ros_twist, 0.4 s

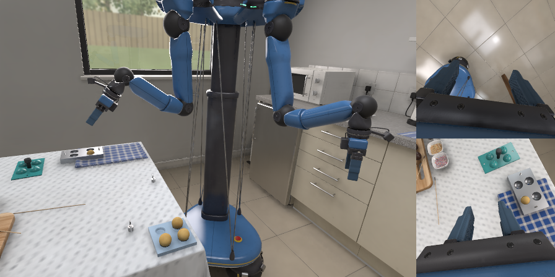R 289 -524 238, 21 -58 -79, -94 -34 1, 46. L 420 468 156, 7 4 -100, 94 -35 6, 94. Base. Camera 1206 16 526, -94 -6 -34, -8 100 5

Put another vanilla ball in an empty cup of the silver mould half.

right_twist: {linear: {x: 0.177, y: 0.172, z: 0.001}, angular: {x: 0.00, y: 0.00, z: 0.41}}
right_gripper: {position: 0.046}
left_twist: {linear: {x: 0.000, y: 0.000, z: 0.000}, angular: {x: 0.00, y: 0.00, z: 0.00}}
left_gripper: {position: 0.094}
cmd_vel: {linear: {x: 0.000, y: 0.000}, angular: {z: 0.000}}
